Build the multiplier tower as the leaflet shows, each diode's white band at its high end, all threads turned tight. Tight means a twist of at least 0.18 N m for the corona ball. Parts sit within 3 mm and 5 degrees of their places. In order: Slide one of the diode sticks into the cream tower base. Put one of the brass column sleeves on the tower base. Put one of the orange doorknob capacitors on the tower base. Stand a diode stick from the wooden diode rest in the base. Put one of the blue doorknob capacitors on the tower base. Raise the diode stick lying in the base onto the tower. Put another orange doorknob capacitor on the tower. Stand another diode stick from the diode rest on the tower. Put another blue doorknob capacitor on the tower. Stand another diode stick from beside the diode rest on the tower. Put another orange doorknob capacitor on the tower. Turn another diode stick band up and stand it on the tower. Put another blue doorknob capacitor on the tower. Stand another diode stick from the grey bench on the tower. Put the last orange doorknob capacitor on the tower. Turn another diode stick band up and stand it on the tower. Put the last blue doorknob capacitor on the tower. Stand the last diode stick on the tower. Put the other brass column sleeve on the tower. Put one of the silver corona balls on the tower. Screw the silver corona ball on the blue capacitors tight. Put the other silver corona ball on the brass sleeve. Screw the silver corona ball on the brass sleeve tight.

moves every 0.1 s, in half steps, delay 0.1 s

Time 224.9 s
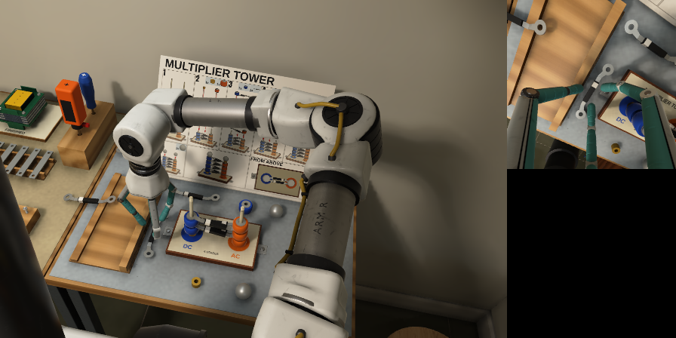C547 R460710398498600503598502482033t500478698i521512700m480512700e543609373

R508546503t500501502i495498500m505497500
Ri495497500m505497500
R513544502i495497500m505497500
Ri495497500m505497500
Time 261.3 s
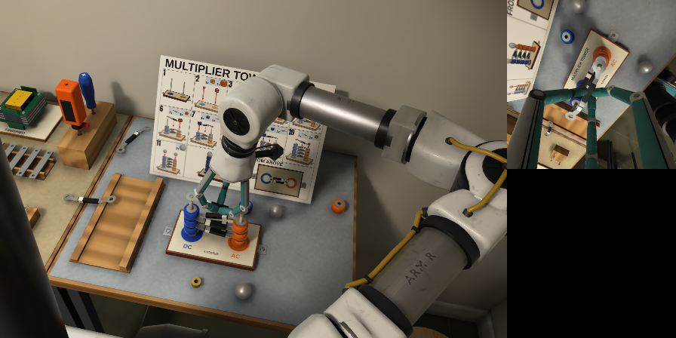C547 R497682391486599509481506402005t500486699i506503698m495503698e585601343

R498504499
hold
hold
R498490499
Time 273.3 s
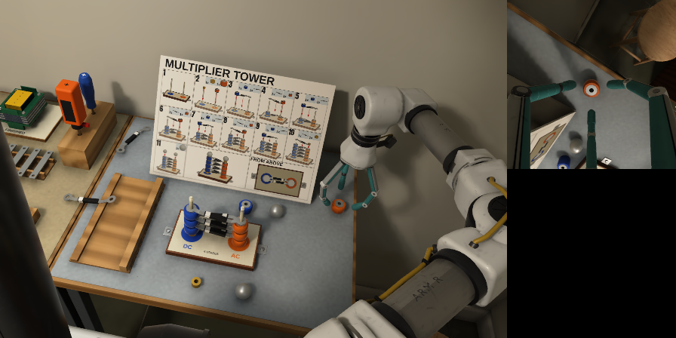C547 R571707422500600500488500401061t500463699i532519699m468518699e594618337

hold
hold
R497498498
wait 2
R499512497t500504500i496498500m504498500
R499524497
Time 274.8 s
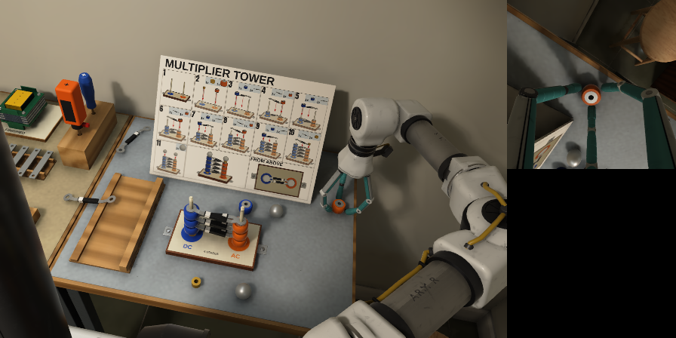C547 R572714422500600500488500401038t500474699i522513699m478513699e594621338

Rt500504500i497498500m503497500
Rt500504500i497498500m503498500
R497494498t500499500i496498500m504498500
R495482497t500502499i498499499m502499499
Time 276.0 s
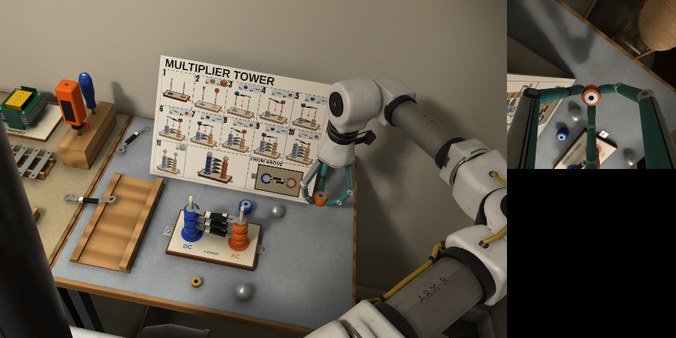C547 R554697414500600500492500400027t500480699i517510699m482510699e594612335

R363414431499492502500e477452513
R363414431499490502500e470450519
R365416432499490502500e468454522
R370424435e463454526
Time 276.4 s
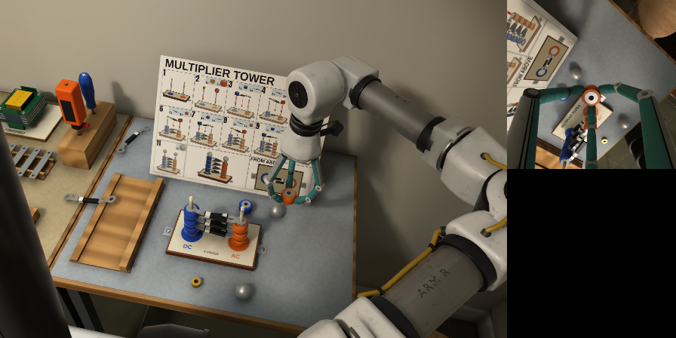C547 R532683403500600501496501400027t500480699i517510699m482510699e591604336

R381436440499494502500
R412466455
R444494469
R472512484
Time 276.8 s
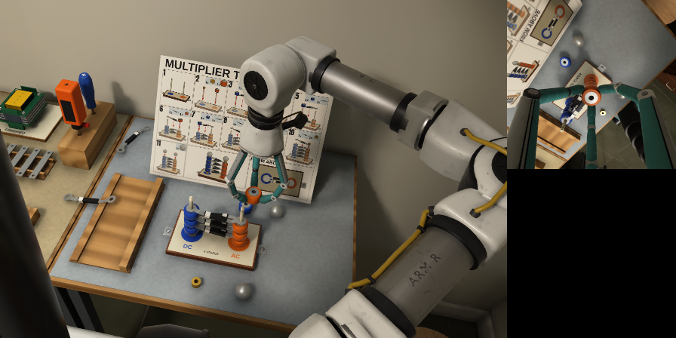C547 R513673394500600500500500400027t500480699i517510699m482510699e584596341

R487514494
hold
R497502498
hold
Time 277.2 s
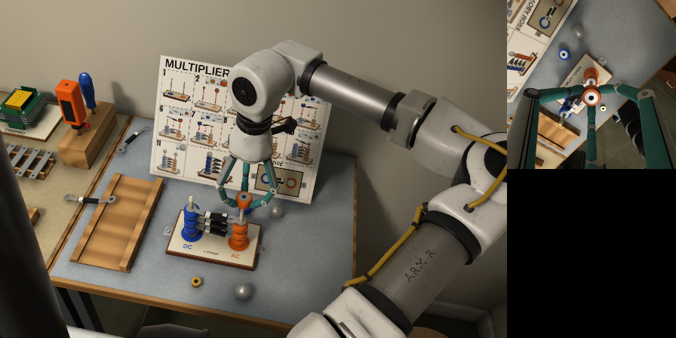C547 R510675392499600500500500400027t500480699i517510699m482510699e583597342

hold
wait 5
R497504498
R497510498
R498516499
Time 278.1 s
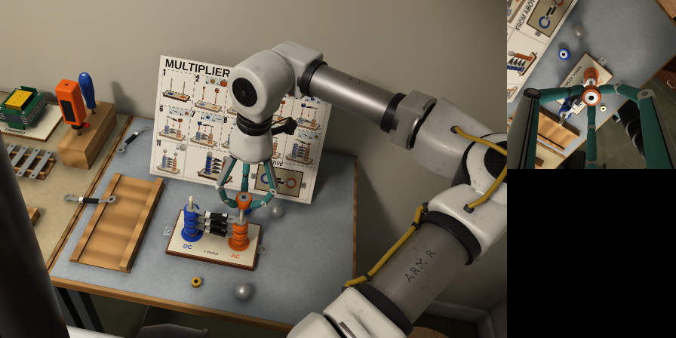C547 R510676392499600500500500400027t500480699i517510699m482510699e583597342

R498520499i487494496m513491496
R498528499501500498500
R497538498
R497548498
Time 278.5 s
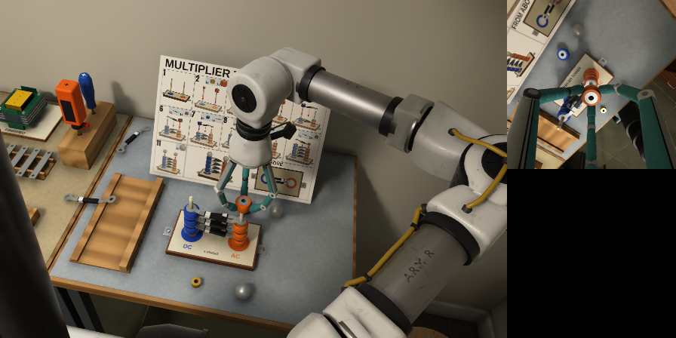C547 R510679392500600500500500400027t500480699i516510699m482510699e584599343

R497552498
R498546499e504520505
R497532498e503512502
R497518498
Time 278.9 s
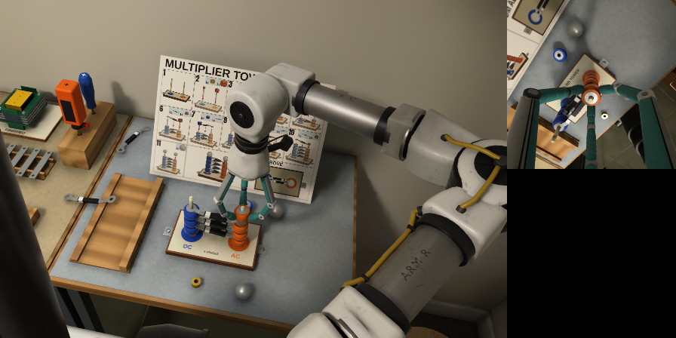C547 R510687392500600500500500400027t500480699i516510699m482510699e584602345

R497510498
hold
hold
hold
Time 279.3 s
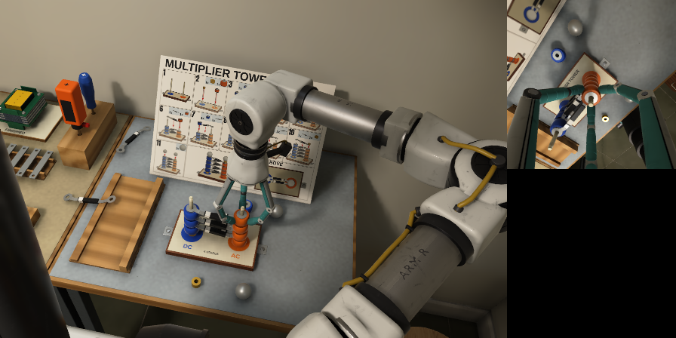C547 R510690392500600500500500400027t500480699i516510699m482510699e584602345

R498500499t500507498i491495497m511494496
Rt500502499i497498499m504498499
Rt500499500i501500500m499500500
R498496499t500499500i501501500m499500500
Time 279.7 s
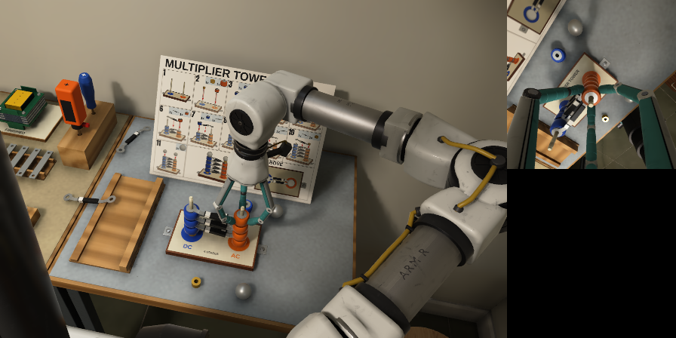C547 R510690392500600500500500400029t500479699i517510699m481510699e584603345

R498488499t500498500i501501500m498501500
R497474498t500498500i502501500m498501500
R497446498t500495500i506503500m495503500
R497422498t500493500i508504500m494504500
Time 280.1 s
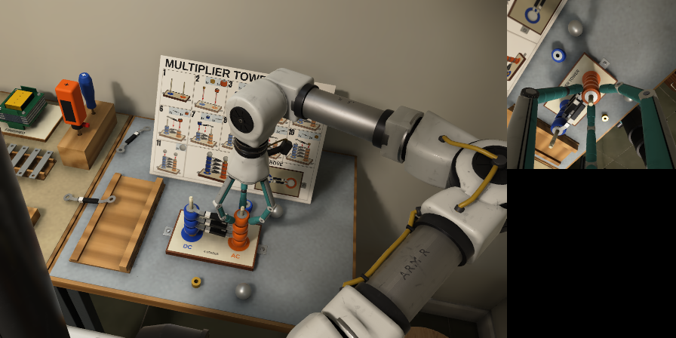C547 R510688392500600500500500400034t500476699i519512699m479512699e584602345

R498404499
R497402498t500497501e498462482
R498416499m499501500
R497440498
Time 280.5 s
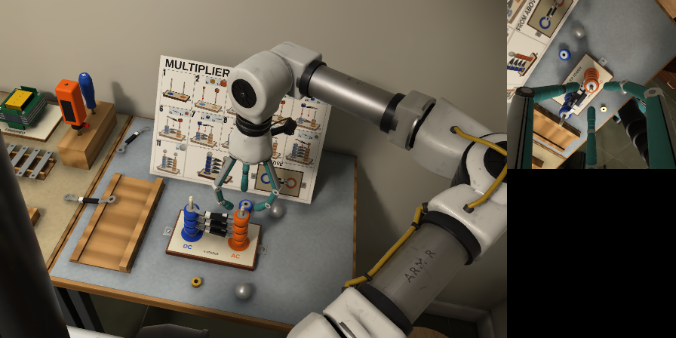C547 R510674392500600500500500400049t500469699i526515699m473515699e583597342

R497464498
Ri501500501
hold
hold
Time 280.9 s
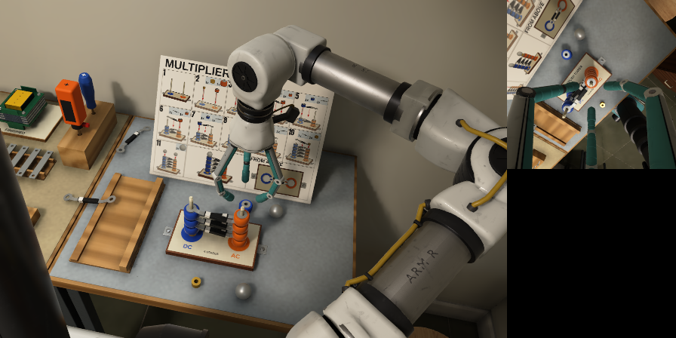C547 R510668392500600500500500400050t500469700i527515700m473516699e583594341

hold
B500501500
B504508504
B511522509
B517536514
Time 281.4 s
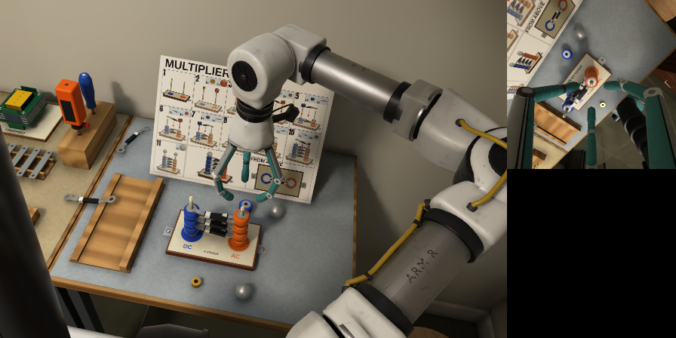C547 R509668392500600500501500400050t500469700i527515700m473516699e581594343

B520544517
B520544518
B517537516
R508498496500500500500 B512523511
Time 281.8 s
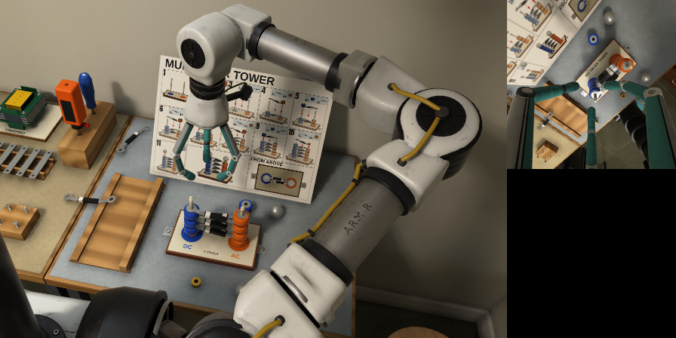C547 R486668406500600500506500400050t500469700i527515700m473516699e560593360

B505508504
hold
hold
hold
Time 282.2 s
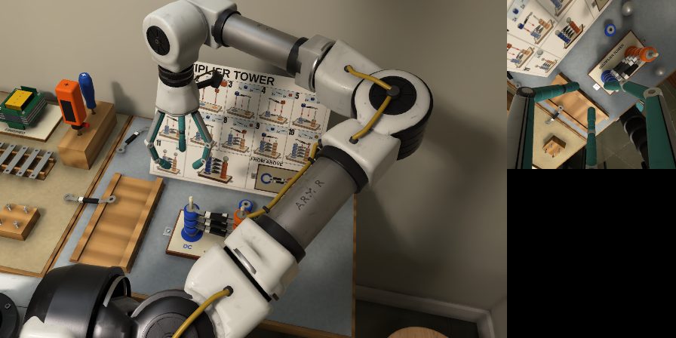C547 R478668410501600500508500400050t500469700i527515700m473516699e556594364

hold
hold
hold
hold
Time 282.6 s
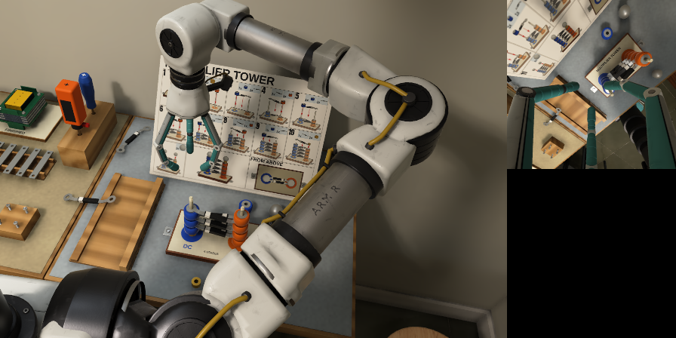C547 R480668410500600500507500400050t500469700i527515700m473516699e556594365

hold
R499498497
hold
hold
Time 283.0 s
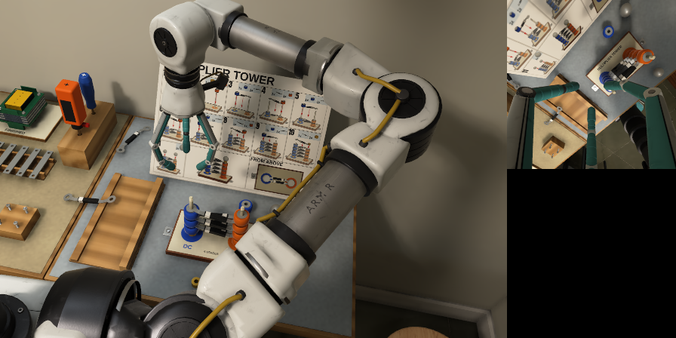C547 R479668410500600500508500400050t500469700i527515700m473516699e555594365

hold
R496500499t500501500i499500500
R484506499t500502499i497499499m502499499
R468516500501502498500t500506499i491495498m508496499
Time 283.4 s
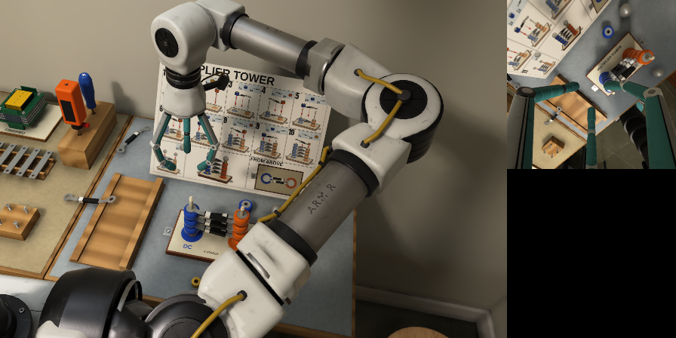C547 R479668410500600500508500400049t500469700i527515700m473516699e555594365

R437534503499504497500t500501500i499499500m501500500
R408554507499506497500t500504499i495497499m504497499
R380570510499510494500t500498501i503502501m498501501
R362582510500512493500e379514589
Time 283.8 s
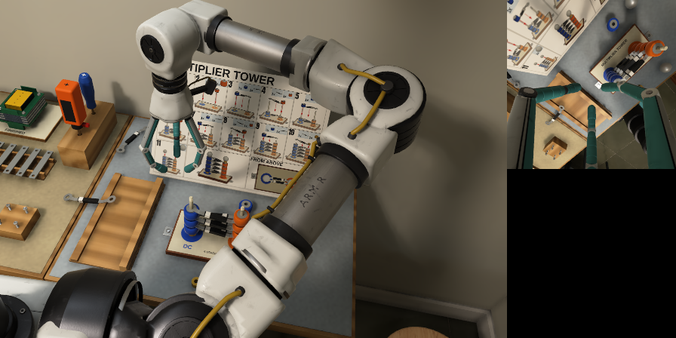C547 R472673411501600500506500400040t500473699i522513699m477514699e549594371

R353586509500514493500t500498501e364514586
R351590509500514493500
R351590509502516494500
R352590511503516492500
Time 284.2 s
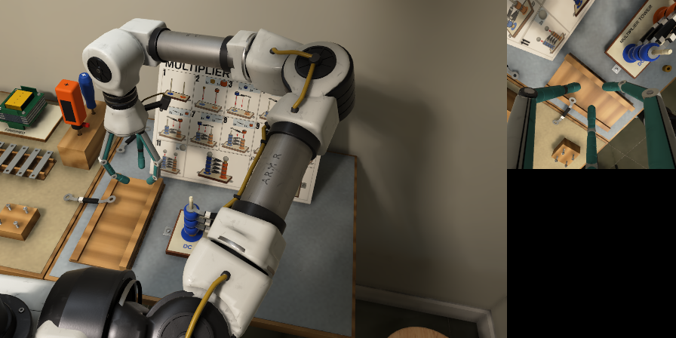C547 R450687413506600499499499400043t500472700i524514700m476514700e527596385

R359586508502514494500
R370578506502510494500
R397560505
R427542504503504499500
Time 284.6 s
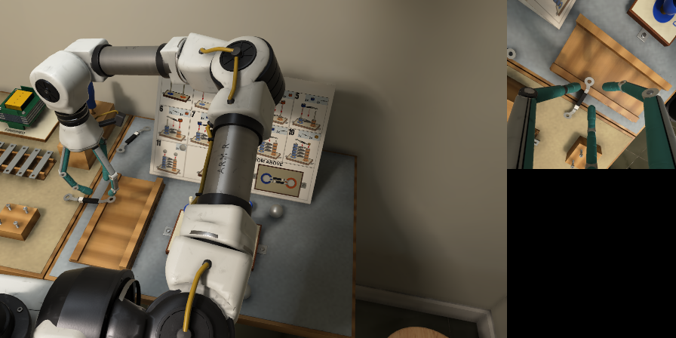C547 R427701415510599498491499400043t500472700i524514700m476514700e503603394

R458522501
R481510499502502501500
hold
R497500498
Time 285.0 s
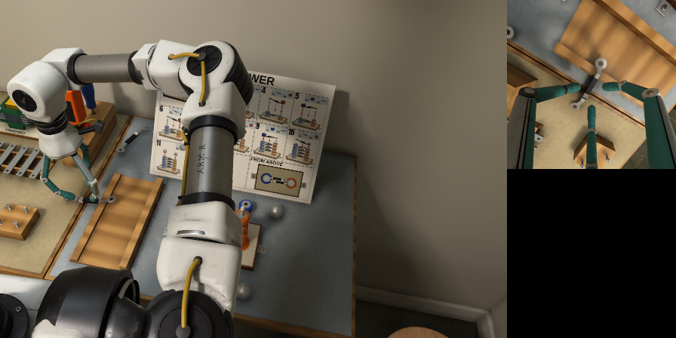C547 R418706415510599499489500401043t500472700i524514700m476514700e493607396

hold
hold
R498512499t500506500i495497500m504497500
R499526497
R501536498t500506500i495497500m505497500
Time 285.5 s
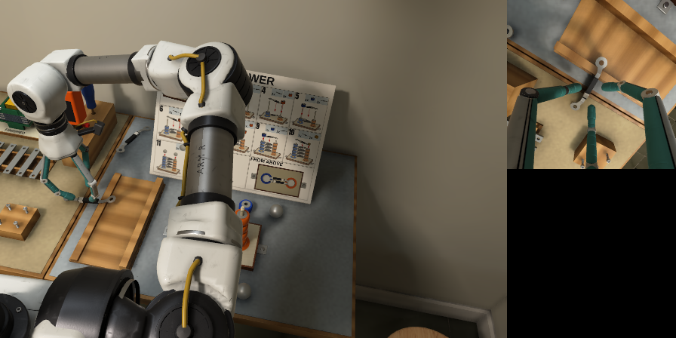C547 R418707415510599499489500401037t500475700i522513700m478513700e493607396

R501534498t500506500i495497500m505498500
R499526497t500506500i495497500m505498500
R499520497t500506500i495497500m505497500
R499512497t500506500i495497500m504497500
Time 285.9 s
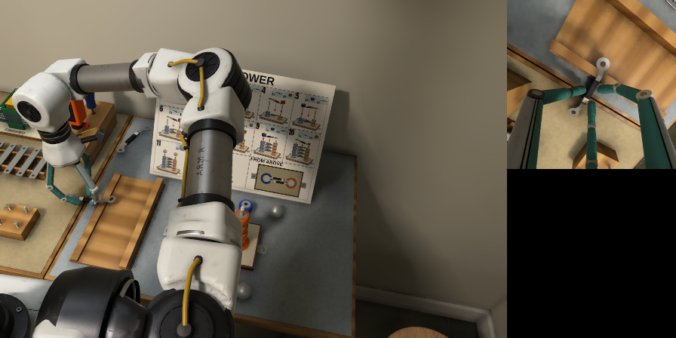C547 R418713415510599499489500401022t500483700i515509700m484510700e493610397

Rt500506500i495497500m504497500
Rt500501500i495497500m504497500
Ri500500499m505497500
Ri501500499m505497499
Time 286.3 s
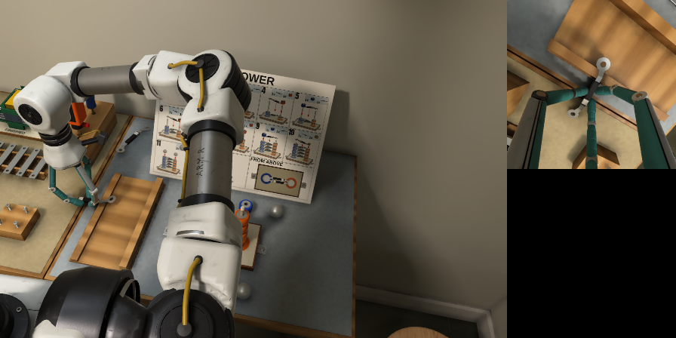C547 R419714415510599499489500401014t500486700i511507700m488507700e493611397

Rm506496499
R498496499t500504498i498498499m503497498
R498484499t500510497i490494497m510493496
R504468498500496500500t500516494i483490493m516489492
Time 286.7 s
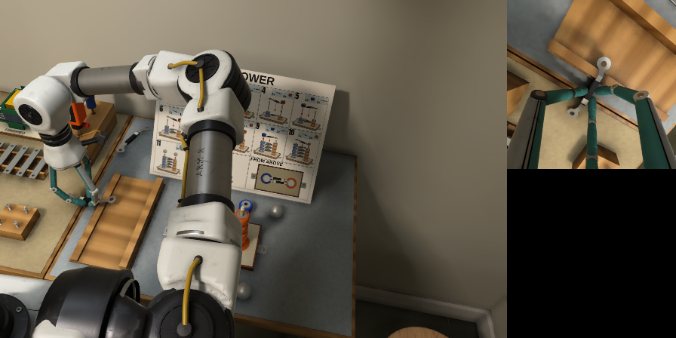C547 R419714415510599499489500401011t500487700i511507699m492506700e493611397

R526446491497480501500t500518493i482488492m520486490
R555430484496458499500i486489493m515487492
R582426479491432499500t500516494e587460482
R597428474488410499500e601464477
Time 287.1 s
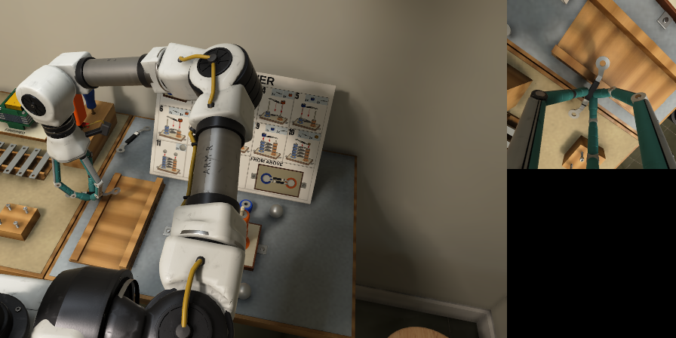C547 R424706414510599499502499400005t500488699i505506697m496506698e497608396

R603436473486396500500
R600438474486390500500
R597444474484386499500
R591446477483384500500
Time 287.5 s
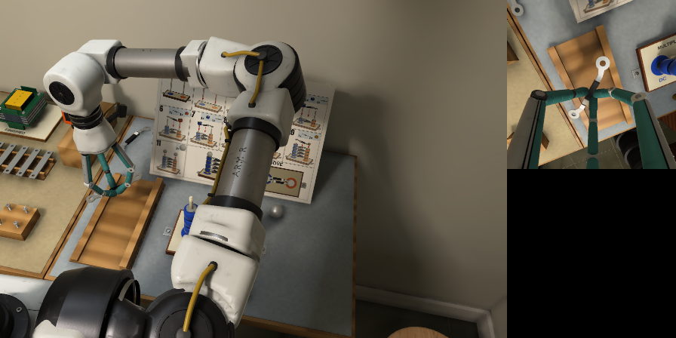C547 R440696410511599498555492417005t500488699i505506697m496506698e514602392

R588448478483382500500t500517494i487488493m514486492
R585448478482380502500
R585450478482380502500e583498460
R585450478482380502500
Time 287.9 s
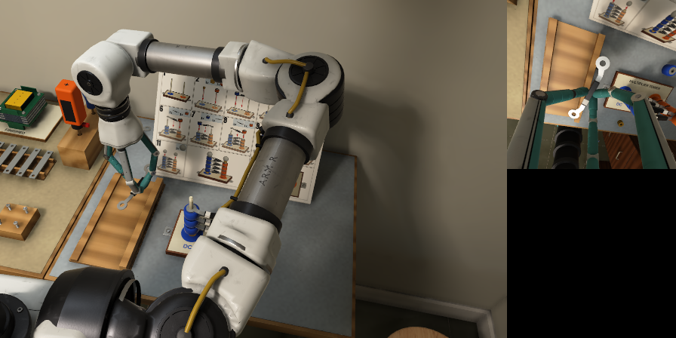C547 R455687407512599496594488468005t500488699i505506697m496506698e529602387

R585450478482382502500
R586448477482382502500m513485492
R589448476482382502500e575506450
R591446477481382504500e576506445
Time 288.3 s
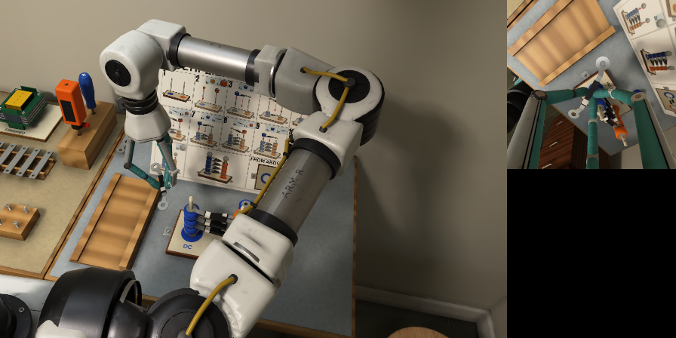C547 R469680403513599495594489533005t500488699i505506697m496506698e542602380

R596446476481384504500i488487494m513485492e578508439
R602452475481386504500e578514435
R603474473481396504500e576526435
R595498475483408503500e570528436
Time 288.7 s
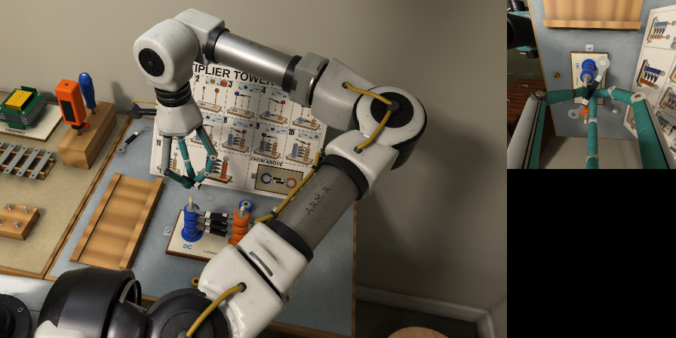C547 R485672400514599494555497583005t500488699i505505697m496505698e554603370

R568520481487432501500e552532456
R537530489492454502500i489488494m512484493
R513526495496474499500
R501518498
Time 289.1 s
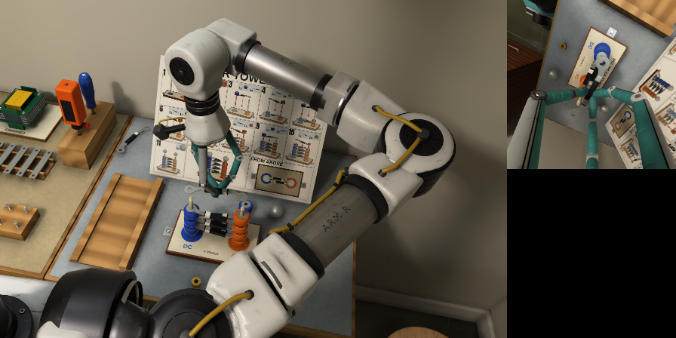C547 R496675397515599493521504598005t500488699i505505697m496505698e563607362

hold
hold
Rt500517494i490488495m511485493
hold
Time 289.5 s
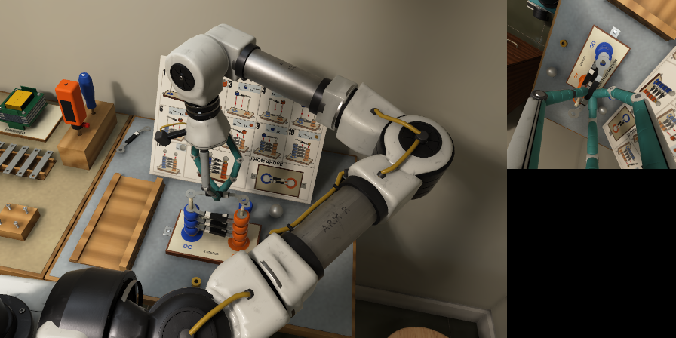C547 R497676397516598493518504598005t500488699i505505697m496505698e564609362

hold
R499502497497502501500
R501504498496504502500t500516494i491489495m510485494
R501508498496504502500i492489495m509486494
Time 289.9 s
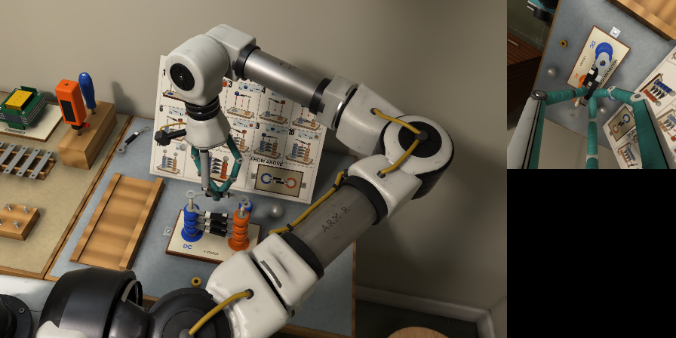C547 R497677397516598492518505598005t500488699i505505698m496505698e564609362

R499510497
R497512498i491489495m510485494
R497512498t500518493i490488494m511485493
R497512498
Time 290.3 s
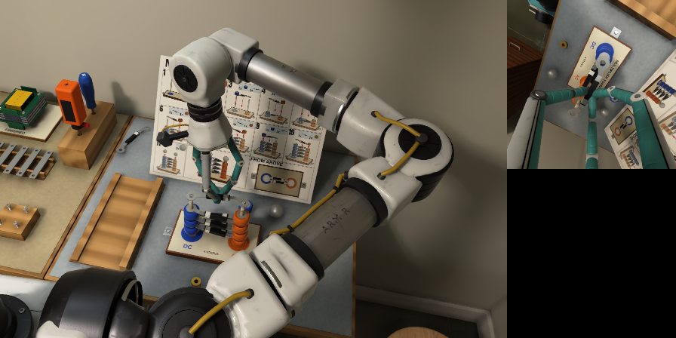C547 R497679397515598490520507598005t500487699i506504698m496504698e564610362

R498510499
R498506499m511484493
hold
Rt500519493i490488495
